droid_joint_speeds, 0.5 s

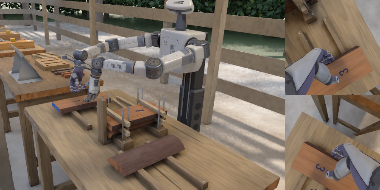R joints 78 36 -82 63 -98 69 -60, 718 -217 116, 23 71 -67, 12 -70 -70, 56, tips 15 11 124, 21 83 125, 4 82 125, -12 83 122, -27 85 110. L joints 75 -2 -72 48 -121 77 -32, 711 -79 118, 32 -67 -67, -3 -71 70, 56, tips 15 -11 124, 21 -82 125, 4 -82 125, -12 -83 122, -27 -85 109. Torso joints 755. Base. Camera 1240 1342 688, -52 -78 -35, -84 55 3

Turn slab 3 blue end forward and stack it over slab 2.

[-0.13, -0.06, -0.03, -0.09, -0.04, -0.15, -0.03, 0.41, 0.000, 0.000, 0.000, 0.000, 0.000, 0.000, 0.000, 0.000, 0.000, 0.000, 0.000, 0.000, 0.000, 0.000, 0.000, -0.06, -0.02, -0.22, -0.12, 0.10, -0.24, -0.01, 0.42, 0.000, 0.000, 0.000, 0.000, 0.000, 0.000, 0.000, 0.000, 0.000, 0.000, 0.000, 0.000, 0.000, 0.000, 0.000, 0.001, 0.000, 0.000, 0.000]
